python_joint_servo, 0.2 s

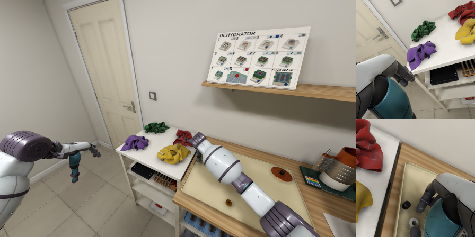R joints 59 11 -55 78 12 -94 77, 788 8 17, -6 4 -100, 85 -52 -7, 17, tips 24 32 133, 26 85 136, 9 54 92. L joints -9 46 43 131 53 -91 15, 418 552 212, 0 0 -100, -98 -18 0, 119, tips 21 14 152, 30 -130 154, 6 -130 154. Torso joints 555. Base. Camera 135 23 684, 86 22 -47, 25 -97 0
right.servo_j([1.030, 0.194, -0.964, 1.358, 0.215, -1.642, 1.336])
right.gripper.move(0.017)
right.move_thumb(0.024, 0.032, 0.133)
right.move_index(0.026, 0.085, 0.136)
right.move_middle(0.009, 0.054, 0.092)
left.servo_j([-0.162, 0.802, 0.749, 2.291, 0.924, -1.591, 0.257])
left.gripper.move(0.119)
left.move_thumb(0.021, 0.014, 0.152)
left.move_index(0.030, -0.130, 0.154)
left.move_middle(0.006, -0.130, 0.154)
torso.move(0.555)
base.move(0.000, 0.000, 0.000)

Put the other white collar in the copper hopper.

right.servo_j([1.021, 0.191, -0.968, 1.344, 0.207, -1.622, 1.342])
right.move_thumb(0.024, 0.032, 0.134)
left.servo_j([-0.162, 0.802, 0.748, 2.290, 0.924, -1.590, 0.256])
